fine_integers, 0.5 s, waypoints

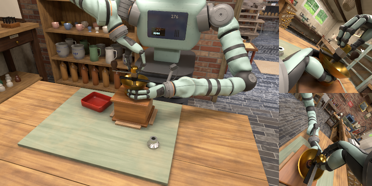R 466 -50 214, 0 0 -100, 17 99 0, 22, tips 13 20 105, 20 55 105, 5 54 105. L 465 -54 135, -9 -100 -3, -100 9 0, 54, tips 12 -6 104, 17 -72 105, 4 -74 106. Base. Camera 1073 136 488, -83 -23 -51, -27 96 2
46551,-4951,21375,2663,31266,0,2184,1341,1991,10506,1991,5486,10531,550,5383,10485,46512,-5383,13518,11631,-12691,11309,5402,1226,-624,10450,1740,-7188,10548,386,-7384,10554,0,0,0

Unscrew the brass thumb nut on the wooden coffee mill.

46544,-4980,21343,2710,31296,12,206,1540,4591,9606,1829,4165,10101,476,4322,10046,46447,-5421,13540,11633,-12685,11299,3302,1447,-3492,9952,1777,-5464,10357,313,-6134,10343,3,-1,-2
